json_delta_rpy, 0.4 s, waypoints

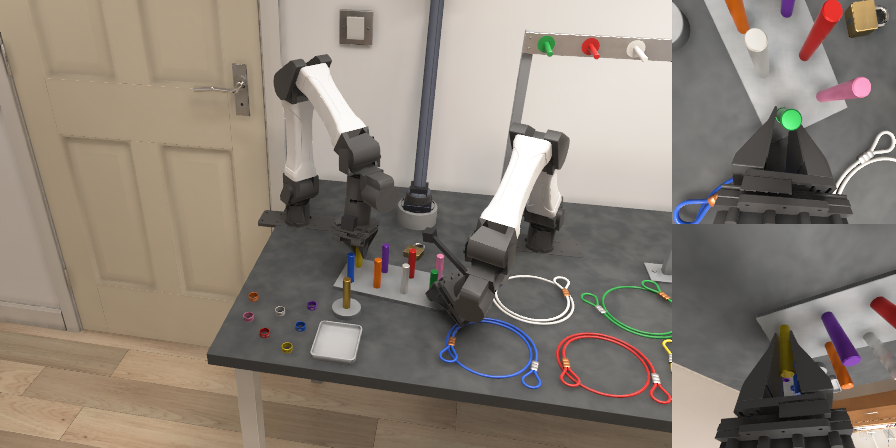R 236 -109 42, 17 -4 -98, 27 96 0, 16. L 331 59 28, -37 -40 -84, -73 68 0, 19. Camera 1351 49 797, -84 -16 -52, -19 98 0

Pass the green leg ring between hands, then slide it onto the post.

{"right": {"grip": 0.07}, "left": {"position": {"x": 0.2, "y": 0.1, "z": 0.2}, "grip": 0.48}}
